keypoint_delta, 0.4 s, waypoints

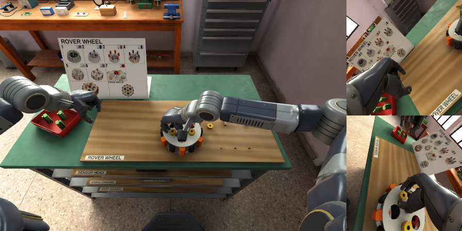R -3 544 342, 0 100 0, -85 0 53, 28, tips 16 25 124, 24 68 125, 6 69 125, -10 42 62, -21 39 56. L -294 465 366, 0 100 0, -27 0 -96, 23, tips 15 -20 125, 15 -73 126, 7 -44 74, -10 -40 66, -21 -39 60. Base. Head 0 52. Camera 639, 0 79 61, 100 0 0

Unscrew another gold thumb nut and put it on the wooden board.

R500500501477499476527499526t500500500i500500500m500500500r500500502l500500502 L500500500502500504500500495t500500500i500500500m500501500r500500500l501500500 B500500500 E500500
